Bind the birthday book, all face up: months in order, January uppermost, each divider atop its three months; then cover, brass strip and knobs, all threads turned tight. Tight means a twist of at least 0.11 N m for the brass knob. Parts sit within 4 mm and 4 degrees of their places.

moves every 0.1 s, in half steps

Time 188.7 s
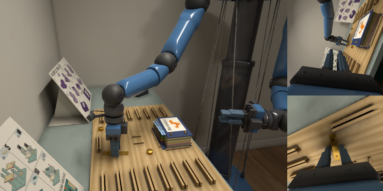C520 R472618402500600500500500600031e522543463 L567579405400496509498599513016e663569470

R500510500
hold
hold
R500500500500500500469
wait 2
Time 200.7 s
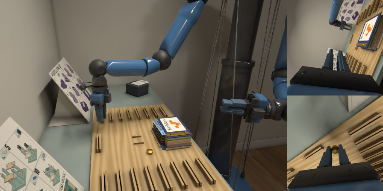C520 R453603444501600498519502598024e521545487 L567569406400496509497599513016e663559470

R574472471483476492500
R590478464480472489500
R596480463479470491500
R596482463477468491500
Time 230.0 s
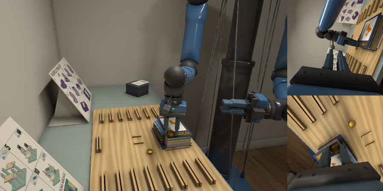C520 R525603415500600500402500520031e554556488 L567569406400496509497599513016e663559470

hold
R500498500500492500500
R500498500500456500500
R500498500500418500500
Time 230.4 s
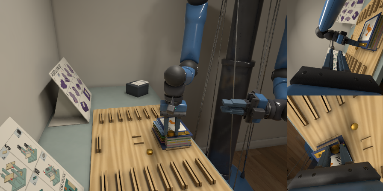C520 R525603415500600500400500497031e554556488 L567569406400496509497599513016e663559470

R502500500500400500500
R502500500500396500500
R500500502500396500500
R500500500500398500500
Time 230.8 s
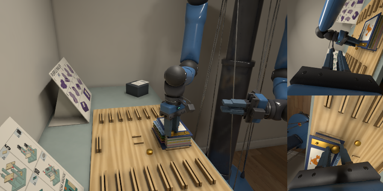C520 R525603415500600500431500427031e554556489 L567569405400496509497599513016e663559470

R500500500500398500500
R500498500500396500500
R500498500500396500500
R500500500500398500500
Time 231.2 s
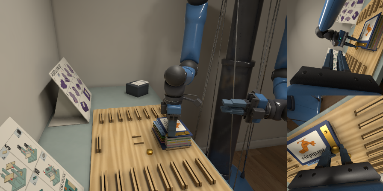C520 R525603415500600500502500400031e554556489 L567569406400496509497599513016e663559470

R500500500500398500500
R500498500500396500500
R500498500500396500500
R500500500500398500500
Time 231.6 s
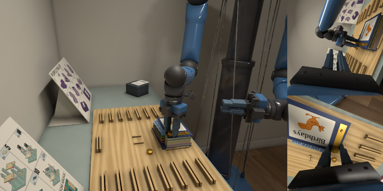C520 R525603415500600500572500431031e554556489 L567569406400496509497599513016e663559470

R500500500500398500500
R500500500500404500500
R500498500500440500500
R500498502500478500500
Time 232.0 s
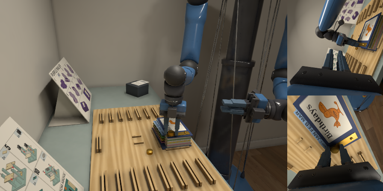C520 R525603415500600500598500480031e554556489 L567569406400496509497599513016e663559470

hold
R500500500
R500500500500502500469
hold
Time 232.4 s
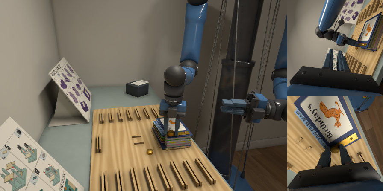C520 R525603415500600500598500480031e554556489 L567569406400496509497599513016e663559470

hold
hold
hold
hold
R500500500500506500500
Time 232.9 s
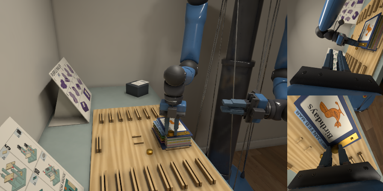C520 R525603415500600500598500479024e554556489 L567569405400496509497599513016e663559470

R500500500500542500500
R500500500500582500500
R500500500500600500500
R500500500500604500500
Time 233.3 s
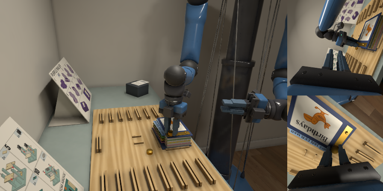C520 R525603415500600500575500434024e554556489 L567569406400496509497599513016e663559470

R500500500500604500500
R500500500500602500500
R500500500500602500500
R500500500500604500500
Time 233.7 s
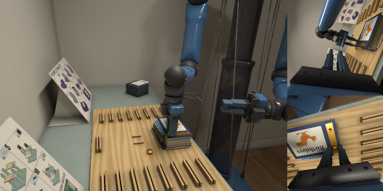C520 R525603415500600500507500400024e554556489 L567569405400496509497599513016e663559470

R500498500500604500500
R500498502500604500500
R500498502500604500500
R500498502500604498500
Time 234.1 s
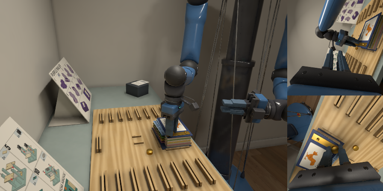C520 R525603415500600500428500431025e554556488 L567569405400496509498599513016e663559470

R500498502500604500500
R502500500500598500500
R502500500500562500500
R500500500500524500500
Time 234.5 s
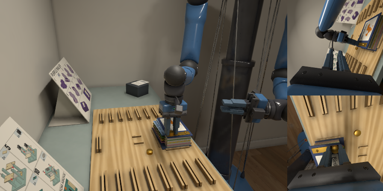C520 R525603415500600500402500479024e554556488 L567569406400496509498599513016e663559470

hold
hold
R502500500500502500512
hold
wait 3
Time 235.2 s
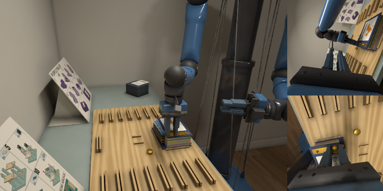C520 R525603415500600500402500481024e554556488 L567569406400496509498599513016e663559470

hold
hold
hold
R500498500
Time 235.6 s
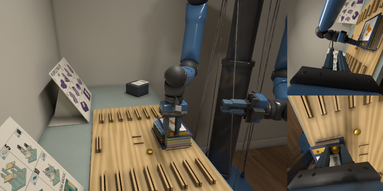C520 R526603415500600500402500481036e554556489 L567569406400496509497599513016e663559470

R498490500
R498480500500496500500
R494476499500480498500
R487476493499458496500
